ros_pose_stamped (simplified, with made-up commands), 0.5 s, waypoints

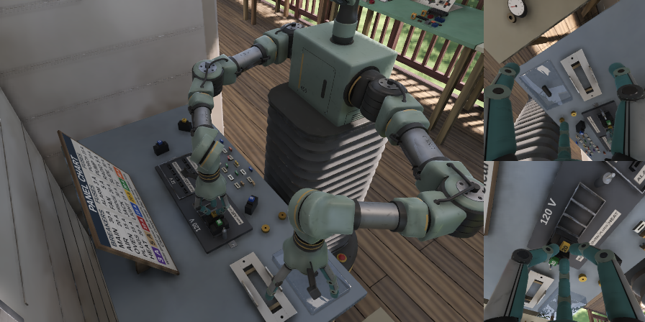R 518 105 96, 0 0 -100, -100 -7 1, 20, tips 0 -18 147, 16 9 146, -16 9 147. L 450 450 198, 0 0 -100, 100 7 0, 142, tips 0 82 147, 71 -41 147, -71 -41 147. Base. Camera 726 704 901, -33 -64 -69, -89 46 -1
right_pose: {position: {x: 0.5176, y: 0.1048, z: 0.0963}, orientation: {x: 0.731, y: -0.682, z: -0.001, w: 0.003}}
right_gripper: {position: 0.0200}
right_thumb: {thumb_x: 0.0000, thumb_y: -0.0179, thumb_z: 0.1465}
right_index: {index_x: 0.0156, index_y: 0.0088, index_z: 0.1465}
right_middle: {middle_x: -0.0158, middle_y: 0.0089, middle_z: 0.1467}
left_pose: {position: {x: 0.4501, y: 0.4500, z: 0.1982}, orientation: {x: 0.682, y: 0.731, z: 0.000, w: 0.001}}
left_gripper: {position: 0.1421}
left_thumb: {thumb_x: 0.0000, thumb_y: 0.0820, thumb_z: 0.1466}
left_index: {index_x: 0.0711, index_y: -0.0411, index_z: 0.1465}
left_middle: {middle_x: -0.0711, middle_y: -0.0410, middle_z: 0.1465}
base: {forward: 0.0000, left: 0.0000, turn_left: 0.000}

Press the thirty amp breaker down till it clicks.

right_pose: {position: {x: 0.5172, y: 0.1240, z: 0.0982}, orientation: {x: 0.450, y: -0.893, z: -0.001, w: 0.004}}
right_gripper: {position: 0.0020}
right_thumb: {thumb_x: 0.0000, thumb_y: -0.0082, thumb_z: 0.1465}
right_index: {index_x: 0.0083, index_y: 0.0041, index_z: 0.1466}
right_middle: {middle_x: -0.0066, middle_y: 0.0041, middle_z: 0.1468}
left_pose: {position: {x: 0.4502, y: 0.4499, z: 0.1981}, orientation: {x: 0.682, y: 0.731, z: 0.000, w: 0.000}}
base: {forward: 0.0000, left: 0.0001, turn_left: 0.000}
